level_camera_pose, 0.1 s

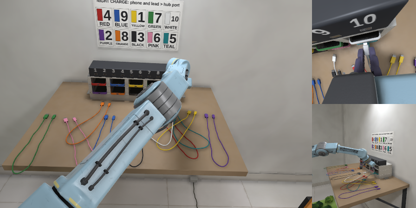R 104 505 878, -1 79 61, 100 1 1, 11. Camera 609, 3 56 83, 100 -5 0
R526626469499579561600501501011

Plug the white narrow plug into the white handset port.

R526626471499579561600500500000
